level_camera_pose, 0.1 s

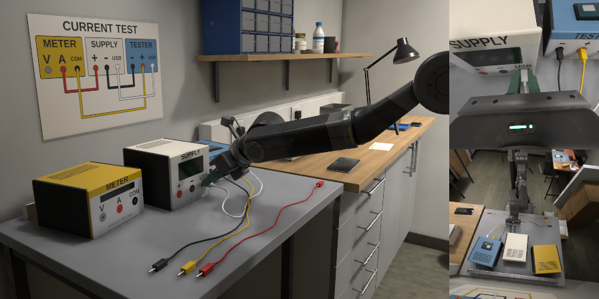R -43 315 958, -61 65 44, 58 0 81, 15. Camera 369, 0 24 97, 100 2 0
R489579490439565544558500581015

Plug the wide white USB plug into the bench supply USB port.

R489579490438565544558500581029
